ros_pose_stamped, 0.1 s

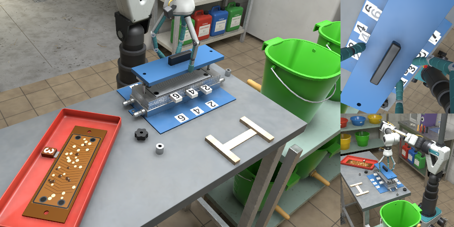R 445 -217 124, 0 0 -100, -99 13 0, 84, tips 0 -71 198, 22 25 198, -32 24 199. Base. Camera 987 -841 587, -51 58 -63, 72 69 7
pose: {position: {x: 0.4447, y: -0.2170, z: 0.1239}, orientation: {x: 0.659, y: -0.752, z: -0.001, w: 0.001}}
gripper: {position: 0.0835}
thumb: {thumb_x: 0.0000, thumb_y: -0.0710, thumb_z: 0.1978}
index: {index_x: 0.0220, index_y: 0.0254, index_z: 0.1978}
middle: {middle_x: -0.0317, middle_y: 0.0241, middle_z: 0.1985}
base: {forward: 0.0000, left: 0.0000, turn_left: 0.000}

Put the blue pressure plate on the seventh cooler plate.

pose: {position: {x: 0.4449, y: -0.2168, z: 0.1230}, orientation: {x: 0.660, y: -0.752, z: 0.001, w: -0.001}}
gripper: {position: 0.0683}
thumb: {thumb_x: 0.0000, thumb_y: -0.0230, thumb_z: 0.1940}
index: {index_x: 0.0229, index_y: -0.0116, index_z: 0.1924}
middle: {middle_x: -0.0267, middle_y: -0.0079, middle_z: 0.1935}
base: {forward: 0.0001, left: 0.0000, turn_left: 0.000}
